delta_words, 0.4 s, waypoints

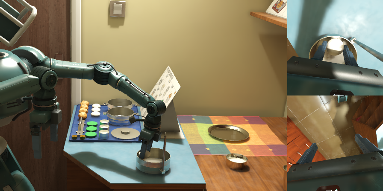R -264 522 1093, 1 100 1, 18 -1 98, 110. L 41 742 1520, -17 98 7, 40 0 91, 47. Base. Camera 797, 1 31 95, 100 -5 0

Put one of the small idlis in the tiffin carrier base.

R right 0 L down 31 tipaway 0 close 3 B500500500
